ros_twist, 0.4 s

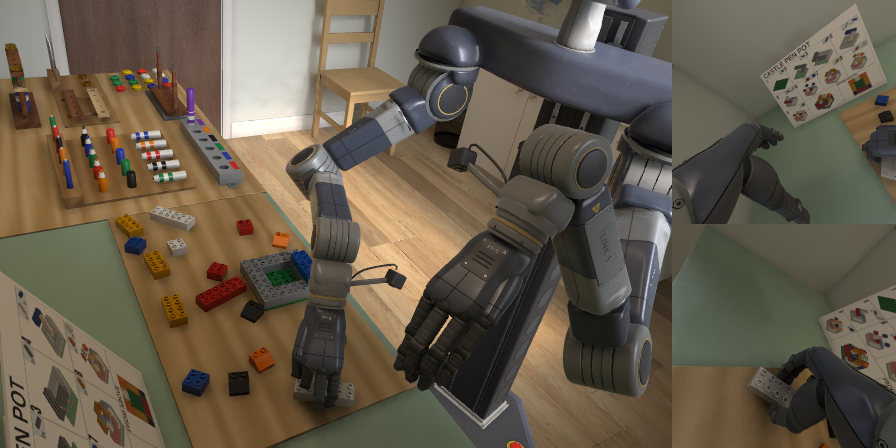R 535 17 29, -1 0 -100, 72 69 0, 36, tips 15 21 124, 24 71 126, 6 72 125, -10 40 66, -21 39 59. L 547 188 287, 0 0 -100, -100 0 0, 96, tips 15 12 123, 21 -106 124, 4 -106 125, -13 -107 122, -28 -104 102. Base. Camera 962 393 718, -61 -57 -55, -74 66 12

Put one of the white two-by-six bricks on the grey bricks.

right_twist: {linear: {x: -0.003, y: -0.005, z: 0.002}, angular: {x: 0.00, y: 0.00, z: 0.00}}
right_gripper: {position: 0.014}
right_thumb: {thumb_x: 0.003, thumb_y: 0.026, thumb_z: -0.006}
right_index: {index_x: -0.002, index_y: -0.014, index_z: -0.004}
right_middle: {middle_x: 0.000, middle_y: -0.013, middle_z: -0.004}
right_ring: {ring_x: 0.000, ring_y: 0.000, ring_z: -0.003}
right_little: {little_x: 0.000, little_y: 0.000, little_z: 0.000}
left_twist: {linear: {x: 0.000, y: 0.000, z: 0.000}, angular: {x: 0.00, y: 0.00, z: 0.00}}
left_gripper: {position: 0.096}
left_thumb: {thumb_x: 0.000, thumb_y: 0.000, thumb_z: 0.000}
left_index: {index_x: 0.000, index_y: 0.000, index_z: 0.000}
left_middle: {middle_x: 0.000, middle_y: 0.000, middle_z: 0.000}
left_ring: {ring_x: 0.000, ring_y: 0.000, ring_z: 0.000}
left_little: {little_x: 0.000, little_y: 0.000, little_z: 0.000}
cmd_vel: {linear: {x: 0.000, y: 0.000}, angular: {z: 0.000}}
